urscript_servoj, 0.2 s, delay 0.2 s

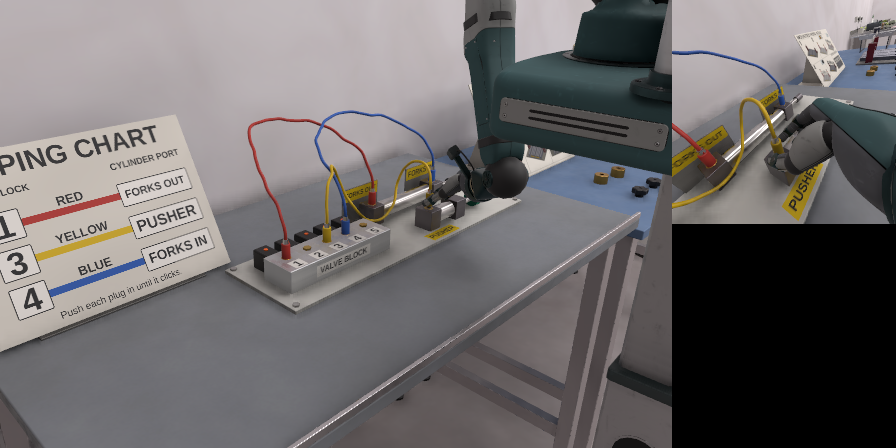R joints 30 85 120 -87 64, 449 -183 925, 77 18 -61, 24 -97 2, 13, tips 15 27 125, 15 67 125, 6 43 74. Torso joints 900. Base. Camera -224 851 1403, 62 -67 -41, -74 -68 1
servoj([0.5264, 1.4830, 2.0988, -1.5112, 1.1218])
rq_move(220)
set_thumb([0.015, 0.027, 0.125])
set_index([0.015, 0.067, 0.125])
set_middle([0.006, 0.043, 0.074])
set_torso([0.900])
set_base([0.000, 0.000, 0.0000])

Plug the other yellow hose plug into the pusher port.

servoj([0.5251, 1.4427, 2.1220, -1.4547, 1.0961])
set_index([0.015, 0.067, 0.126])
set_base([0.000, 0.000, -0.0001])
